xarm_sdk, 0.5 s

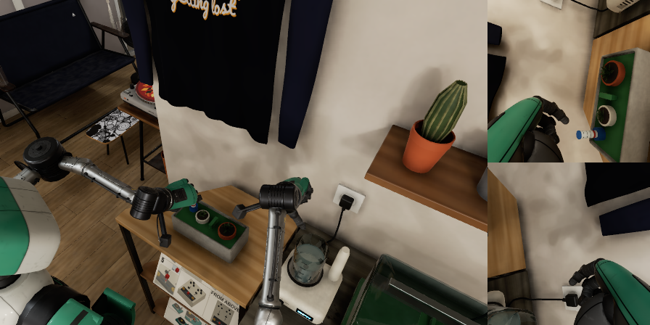R 536 -460 303, 23 -44 -87, 89 46 0, 51, tips 15 2 124, 15 92 126, 6 43 74, -10 40 66, -21 39 60. L 489 -128 190, 38 41 -83, -78 62 -4, 48, tips 15 -4 124, 15 -89 126, 6 -43 72, -10 -41 61, -22 -40 55. Base. Camera -16 -542 989, 65 29 -70, 44 -90 4
right.set_servo_cartesian([536.4, -460.2, 303.3, 179.9, 29.6, 117.6])
right.set_gripper_position(454)
right.move_thumb(14.8, 1.6, 124.3)
right.move_index(14.8, 92.3, 125.6)
right.move_middle(6.3, 43.3, 74.3)
right.move_ring(-9.9, 39.9, 66.1)
right.move_little(-21.5, 38.8, 59.6)
left.set_servo_cartesian([488.8, -128.3, 190.1, -176.9, 33.9, -126.7])
left.set_gripper_position(422)
left.move_thumb(15.2, -3.6, 124.4)
left.move_index(15.2, -89.5, 125.5)
left.move_middle(6.4, -43.1, 71.7)
left.move_ring(-9.9, -41.0, 60.8)
left.move_little(-21.8, -39.8, 55.4)
base.move(0.0, 0.0, 0.0)

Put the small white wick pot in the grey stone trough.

right.set_servo_cartesian([536.6, -460.4, 302.8, 180.0, 29.5, 117.7])
right.move_thumb(14.6, 0.8, 124.2)
right.move_index(14.9, 92.7, 125.6)
right.move_middle(6.3, 43.3, 74.4)
right.move_ring(-9.9, 40.0, 65.6)
right.move_little(-21.0, 39.2, 59.3)
left.set_servo_cartesian([466.9, -110.7, 197.1, -177.6, 33.9, -126.8])
left.set_gripper_position(429)
left.move_thumb(15.4, -3.0, 124.4)
left.move_index(15.2, -89.9, 125.5)
left.move_middle(6.4, -43.5, 73.8)
left.move_ring(-9.8, -39.5, 64.6)
left.move_little(-21.3, -39.5, 59.5)
base.move(0.1, -0.1, 0.0)
